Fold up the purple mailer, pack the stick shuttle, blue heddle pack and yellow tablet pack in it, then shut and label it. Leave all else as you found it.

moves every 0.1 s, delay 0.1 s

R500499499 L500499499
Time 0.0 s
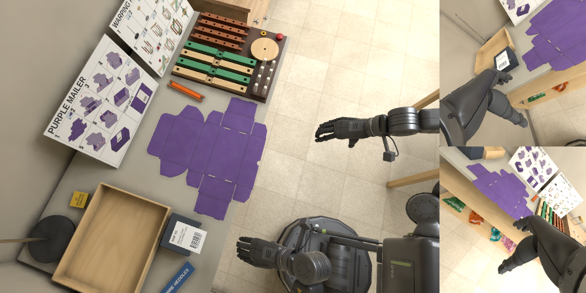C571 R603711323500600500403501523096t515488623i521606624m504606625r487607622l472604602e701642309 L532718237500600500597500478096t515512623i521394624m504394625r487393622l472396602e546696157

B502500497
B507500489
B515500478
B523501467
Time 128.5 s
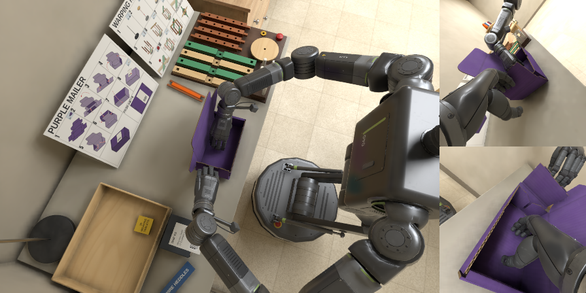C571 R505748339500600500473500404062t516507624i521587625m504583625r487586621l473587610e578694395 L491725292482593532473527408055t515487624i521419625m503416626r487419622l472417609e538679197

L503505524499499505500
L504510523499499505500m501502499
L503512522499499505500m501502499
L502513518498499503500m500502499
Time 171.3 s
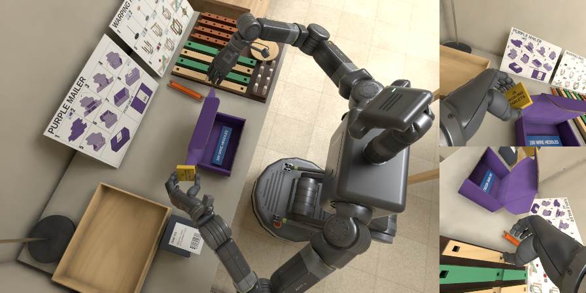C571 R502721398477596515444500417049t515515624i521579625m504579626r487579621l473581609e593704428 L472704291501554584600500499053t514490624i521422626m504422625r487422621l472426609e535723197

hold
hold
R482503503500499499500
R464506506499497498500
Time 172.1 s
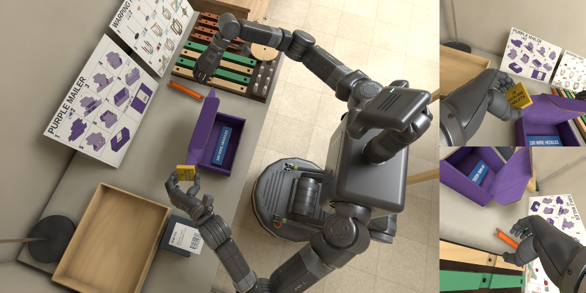C571 R483726400482598511448500414049t515515624i521579625m504579626r487579621l473581609e573702416 L472704291501554584600500499053t514490624i521422626m504422625r487422621l472426609e535723197

R466521488499497498500
R470522486499497498500
R482514490
hold
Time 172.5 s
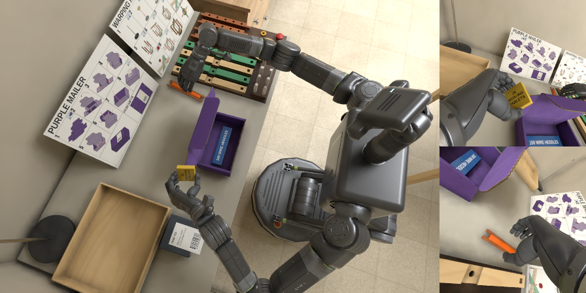C571 R470735395485599508452500412049t515515624i521579625m504579626r487579621l473581609e560701404 L472704291501554584600500499053t514490624i521422626m504422625r487422621l472426609e535723197

R501499500
R502500501500500500500
hold
R501499500 Li499513498m501507499r501503500
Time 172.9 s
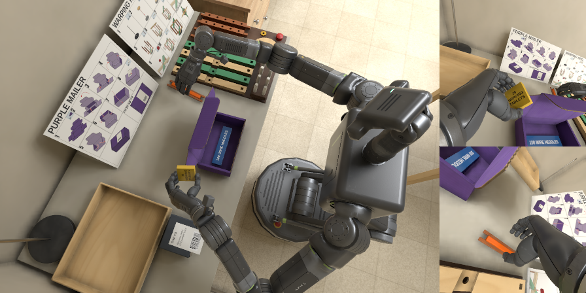C571 R469735395485598509452500412049t515515624i521579625m504579626r487579621l473581609e560700404 L472704291501554584600500499053t514490624i521422626m504422625r487422621l472426609e535723197

hold
hold
hold
R502498501
hold
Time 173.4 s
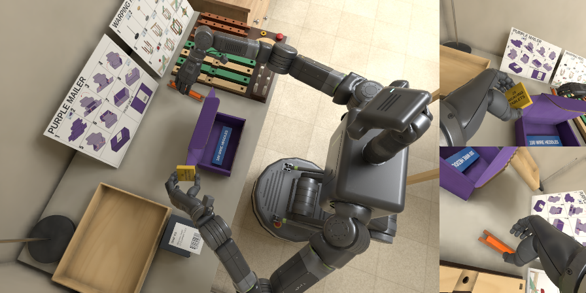C571 R469735394485598509452500412049t515515624i521579625m504579626r487579621l473581609e560700404 L472704291501554584600500499053t514490624i521422625m505422625r488422622l472426609e535723197

hold
hold
R502521498i500499500m500499500
R502541496
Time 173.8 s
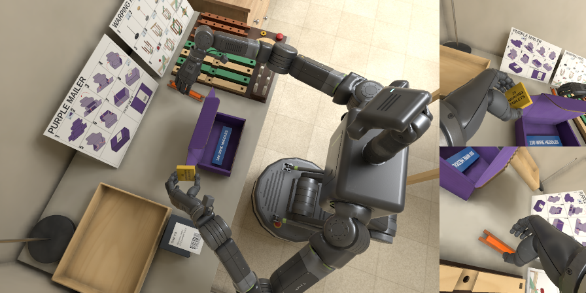C571 R469738394485598509452500412049t515515624i521579625m504579626r487579621l473581609e560702404 L472704291501554584600500499053t514490624i521422625m505422625r488422622l472426609e535723197

R502538498
R501520500
R501507500
Lt502476497
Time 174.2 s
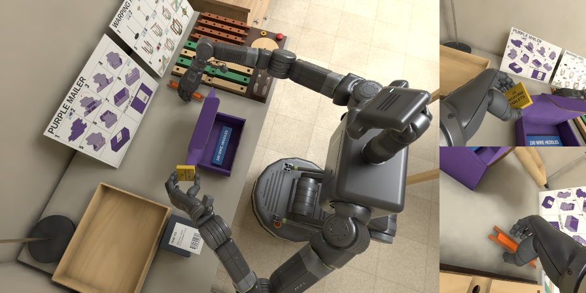C571 R469749394485598508452500412048t515515624i521578625m504578626r487579621l473581609e561708403 L472704291501554584600500499053t514490624i521422625m505422625r488422622l472426609e535723197

hold
Rt500503500i500497500m500497500r500497500l500498500
Rt500508500i500492500m500491500r500492500l500493500
Rt500512500i500488500m500488500r500488500l500489500
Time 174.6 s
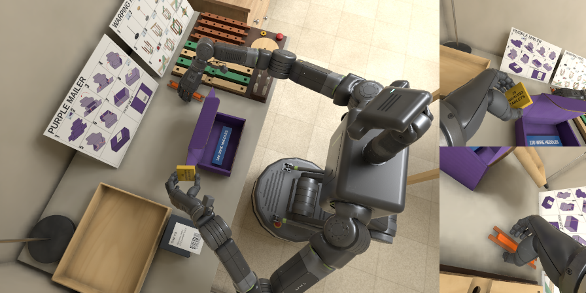C571 R469749393485598508452500412042t515518624i521576625m504575626r487576621l473578609e561708403 L472704291501554584600500499053t514490624i521422625m505422625r488422622l472426609e535723197

Rt500511500i500488500m500488500r500488500l500489500
Rt500509500i500494500m500494500r500495500l500491500
R502502501t500503499i500498499m500498499r500495500l500494500
Rt501512497i500494498m500496498
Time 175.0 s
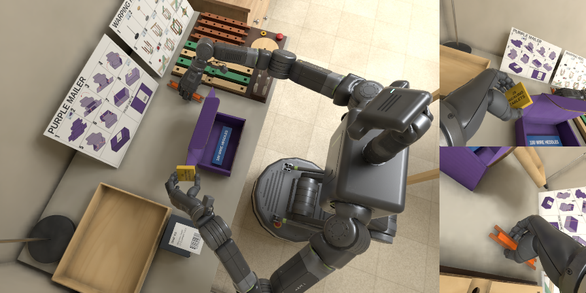C571 R469749393484598508452500412030t515523625i521569626m504568627r487565622l473566609e561708403 L472704291501554584600500499053t514490624i521422625m505422625r488422622l472426609e535723197

Rt501519494i500489497m500494497
Rt501521494i500488497m500493497
Rt501521494i500487497m500491497r500499500l500499500
Rr500498500
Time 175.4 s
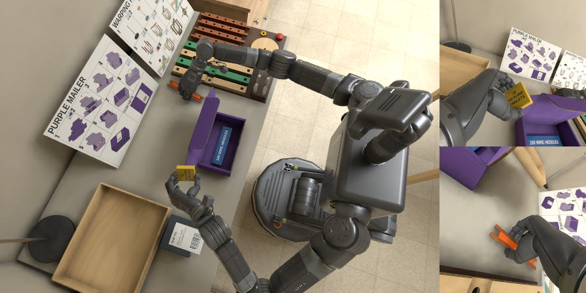C571 R469749393484598508452500412028t515525624i521569625m504569626r487563621l473564609e561708403 L472704291501554584600500499053t514490624i521422625m505422625r488422622l472426609e535723197

Rl500499500
Ri499487497
R502500501
R502491501
R502479501e500488504
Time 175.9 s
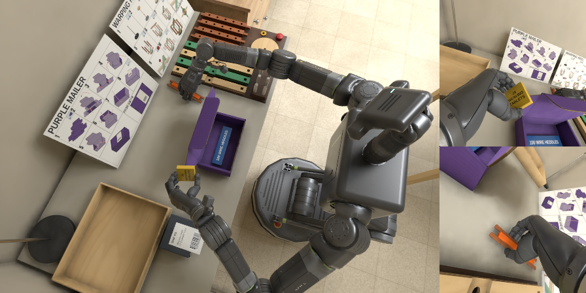C571 R469748394485599508452500412028t515525624i521569626m504568626r487561621l473564609e561707403 L472704291501554584600500499053t514490624i521422625m505422625r488422622l472426609e535723197

R503467504
R506461508
R509459508
R512462508t501510497i500493498m500495499r500502500l500501500
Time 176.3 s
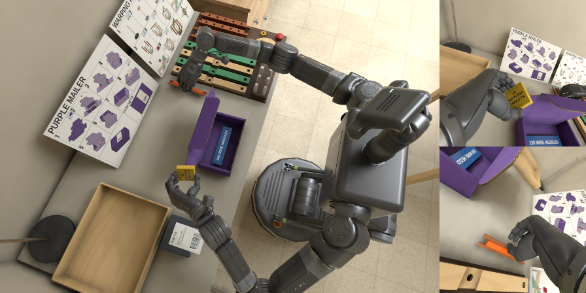C571 R471733396485598509452500412000t516543619i520557623m504560623r487561621l473564609e562700406 L472704291501554584600500499053t514490624i521422625m505422625r488422622l472426609e535723197

R521469507t500505499i500496499
R528477505t499487505i501507502m500504502
R521489503i501506502m500505502
Rt499488504i500505502m500504502
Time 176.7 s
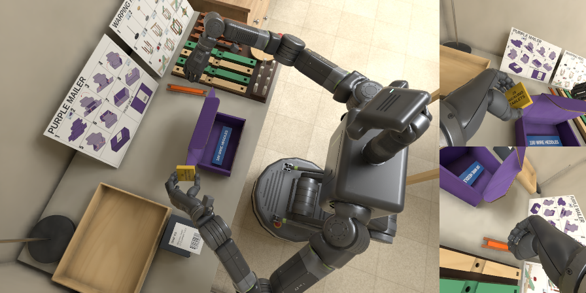C571 R480723399485598509452501412010t516536623i521561624m504562624r487563621l473564609e568699413 L472704291501554584600500499053t514490624i521422625m505422625r488422622l472426609e535723197

R501500499
hold
hold
hold
R504499502 L502499502 B501500501
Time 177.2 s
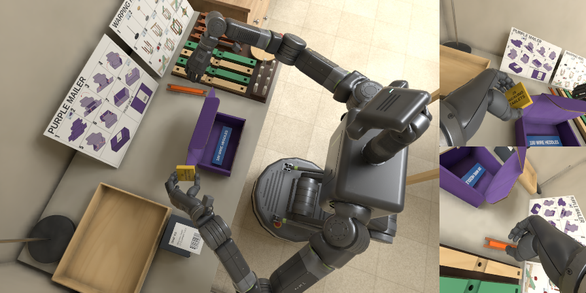C571 R480723398485598509452500412016t515531624i521562625m504563625r487563621l473564609e568699413 L472704291501554584600500499053t514490624i521422625m505422625r488422622l472426609e535723197

R508499504500501500500 L504499504500501500500 B503500505
R512499506500502500500 L506499507500502500500 B505500509
R516499508500502500500 L507499509500503500500 B507499512
R520499511500503500500 L508499512500503500500 B509499515
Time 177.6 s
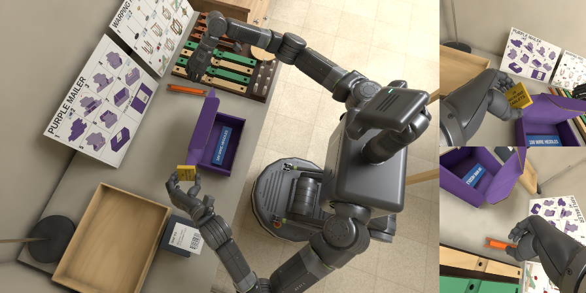C571 R480723398485598509452501412016t515531624i521562625m504563625r487563621l473564609e568701416 L472704291501554584600500498053t514490624i521422625m505422625r488422622l472426609e535724197

R524499513500504500500 L510498514500503500500 B511500518
R526500514500504500500 L511499515500504500500 B512500520
R527499514500504500500 L512499516500504500500 B512499521
R529499515500504500500 L513499517500504500500 B512499522
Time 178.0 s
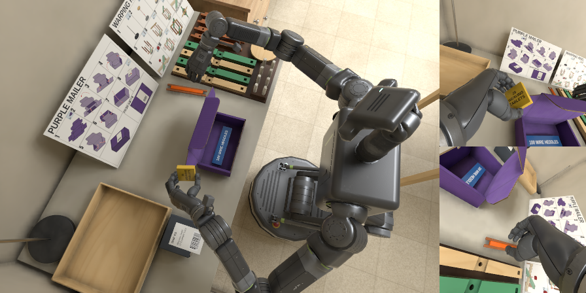C571 R480723398484598509452501412016t515531624i521562625m504563625r487563621l473564609e567703423 L472704291501554584600500499053t514490624i521422625m505422625r488422622l472426609e534725197

R529499515499504500500 L513498517500504500500 B513499521
R527499514499504499500 L512499515500504500500 B513499520
R524499513500504499500 L510499514500504500500 B511500519
R521499511500503500500 L509499512500504500500 B510500517
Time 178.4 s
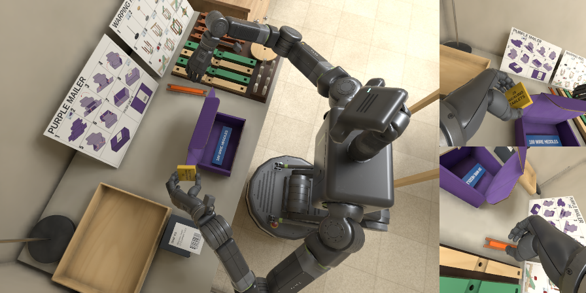C571 R480723399485598509452500412016t515531624i521562625m504563625r487563621l473564609e566704428 L472704291501554584600500499053t514490624i521422625m505422625r488422622l472426609e532726197

R519498508500502500500 L509498509 B508500514
R514498507500502500500 L506499507500502500500 B506499511
R510499505 L504499505 B504499507
hold
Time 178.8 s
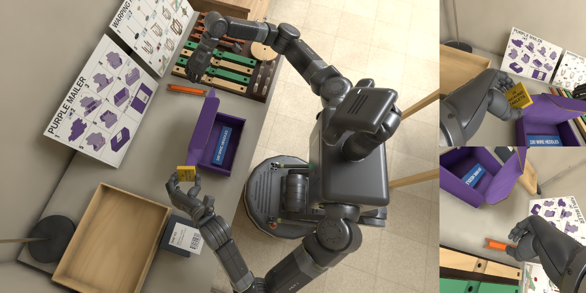C571 R480723398484598509453500412016t515531624i521562625m504563625r487563621l473564609e565704431 L472704290501554584600500499053t514490624i521422625m505422625r488422622l472426609e532726197

L502499500
hold
hold
hold
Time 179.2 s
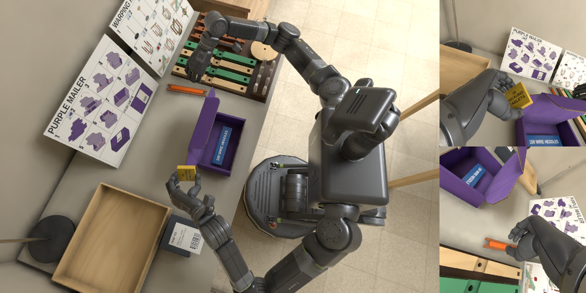C571 R480723398485598509453500412016t515531624i521562625m504563625r487563621l473564609e565704431 L472704291501554584600500499053t514490624i521422625m505422625r488422622l472426609e532726197

R494504500499497498500t500498500i500502500m500502500r500502500l500502500
R488508500498493497500t500492500i500508500m500507500r500508500l500508500
R485511500498491496500t500487500i500513500m500513500r500511500l500511500
R485510500498492496500t500487500i500513500m500512500r500511500l500512500
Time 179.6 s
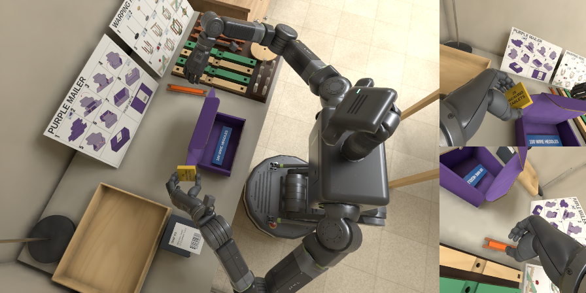C571 R477726398487599506459500409025t515527624i521567625m504567625r487568622l473570610e559705427 L472704291501555584600500499053t514490624i521422625m505422625r488422622l472426609e532726197

R485510500498492496500t500492500m500508500r500508500l500508500
R486510500498492496500
R486511500498492496500
R485510500498492496500
